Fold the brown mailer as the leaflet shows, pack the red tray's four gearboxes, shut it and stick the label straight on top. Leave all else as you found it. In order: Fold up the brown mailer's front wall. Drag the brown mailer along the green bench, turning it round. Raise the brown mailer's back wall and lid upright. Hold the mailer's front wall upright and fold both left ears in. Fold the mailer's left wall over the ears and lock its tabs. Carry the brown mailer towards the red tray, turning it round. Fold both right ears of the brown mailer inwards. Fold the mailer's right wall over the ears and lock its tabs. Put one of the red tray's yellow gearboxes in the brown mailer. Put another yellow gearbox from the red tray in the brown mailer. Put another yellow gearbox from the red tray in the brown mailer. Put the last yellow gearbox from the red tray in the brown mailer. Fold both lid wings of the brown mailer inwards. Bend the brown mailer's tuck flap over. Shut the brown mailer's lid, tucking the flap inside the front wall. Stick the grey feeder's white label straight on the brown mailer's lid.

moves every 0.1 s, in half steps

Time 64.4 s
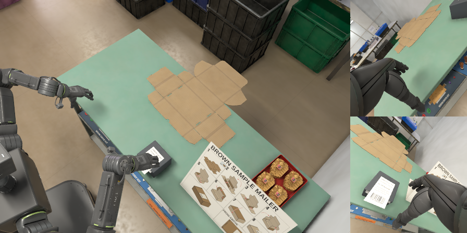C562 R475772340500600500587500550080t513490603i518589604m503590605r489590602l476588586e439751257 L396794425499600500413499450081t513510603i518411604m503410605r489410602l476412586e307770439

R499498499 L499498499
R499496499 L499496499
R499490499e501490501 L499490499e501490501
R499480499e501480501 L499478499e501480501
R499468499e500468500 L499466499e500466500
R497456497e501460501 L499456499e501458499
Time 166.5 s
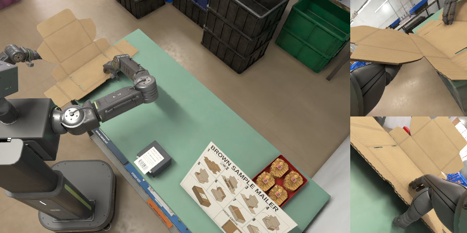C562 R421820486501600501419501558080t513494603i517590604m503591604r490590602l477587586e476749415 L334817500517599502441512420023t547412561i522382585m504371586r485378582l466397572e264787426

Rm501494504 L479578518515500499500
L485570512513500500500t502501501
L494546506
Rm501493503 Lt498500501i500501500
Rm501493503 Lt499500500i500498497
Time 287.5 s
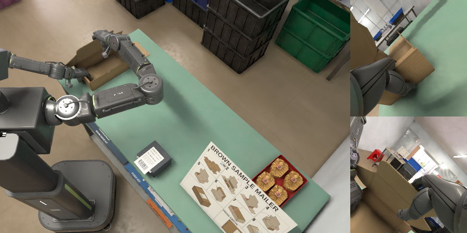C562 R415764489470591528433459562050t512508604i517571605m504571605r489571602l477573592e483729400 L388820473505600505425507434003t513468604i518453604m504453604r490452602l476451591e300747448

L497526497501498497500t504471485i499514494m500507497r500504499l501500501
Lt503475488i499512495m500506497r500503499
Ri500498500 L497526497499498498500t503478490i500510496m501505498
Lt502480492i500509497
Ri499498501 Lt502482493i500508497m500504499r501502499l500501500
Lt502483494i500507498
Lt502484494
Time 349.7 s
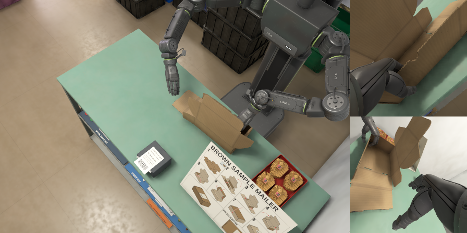C562 R508793450503599483520483404080t512489603i518588605m503590605r489590602l476588586e533737543 L590816411502600502578497563015t513475605i518446605m503449605r489448602l477441592e667738391

L500514500500500497500t500496500i500505500m500505500r500505500l500506500
L501514502503500497500t500495500i500505500m500505500r500505500l500506500
Lt500495500i500505500m500506500r500506500l500506500
Lt500495500i500505500l500506500
L503506500t500495500i500505500m500500499l500506500
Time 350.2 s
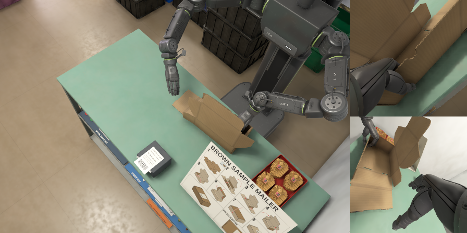C562 R508793450503599483520483404080t512489603i518588605m503590605r489590602l476588586e533737543 L590819411504600504578495563001t513468605i518454606m503456606r489457602l477451592e666739391

L503512500t501491497i500504498m501503498r500504500l500508500
Lt503474487i499513494m501508496
Lt506462473i498521487m501512493
L501506502t507460470i498522487m501513493r502508496
Lt506460470i498523486m501514492l500501499
Li498523487m501513493r502508496
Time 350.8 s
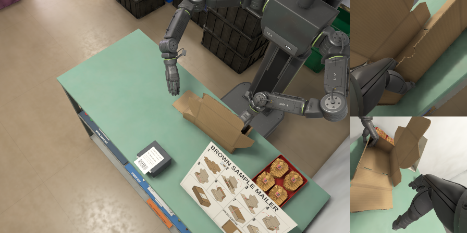C562 R508793450503599483520483404080t512489603i518588605m503590605r489590602l476588586e533737543 L590820411504600504578495563000t514465604i518456605m503458605r489460603l477459592e666740391

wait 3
L503506500
L503510500
L503514500
Lr503508496
hold
L501514502
hold
hold
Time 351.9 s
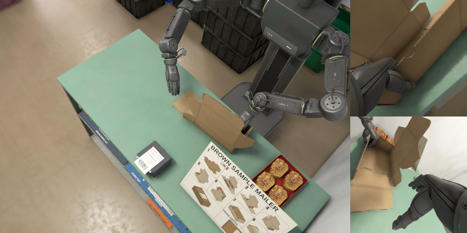C562 R508793450503599483520483404080t512489603i518588605m503590605r489590602l476588586e533737543 L590820411504600503578495563000t514466604i517456605m504458605r489460602l477460591e666740391

L503514500
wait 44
L504514502 B501498502
L505514503499500498500 B503495505
L507514505499502498500 B504493508
L507514505500504500500 B505491510
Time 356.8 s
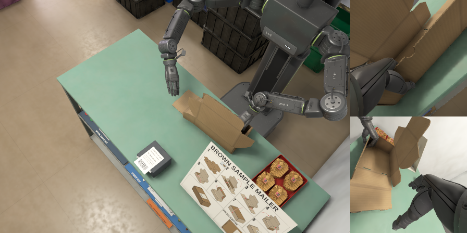C562 R507793449503599483522483404080t512489603i518588605m503590605r489590602l476588586e531737542 L590820411504600503578495563000t514466604i517456605m504458605r489460602l477460591e665740392

L509514505502504499500 B506490511
L509514505502506499500e500500500 B507488513
L510514507502506499500 B508487514
L510514507500506500500 B509487515
L510514507500506500500 B509487515
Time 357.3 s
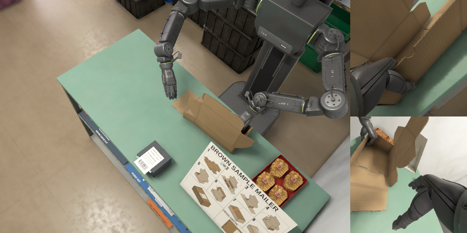C562 R504793444504599483526483405080t512489603i518588605m503590605r489590602l476588586e523737537 L590820411504600503578495563000t513466604i517457605m504458604r489461602l477460591e666739394

L512514506502506499500 B508486514
L512514506502506499500 B508487514
L510514508502506499500 B507488513
L509514506 B507489512
L508514504500504500500 B506490510
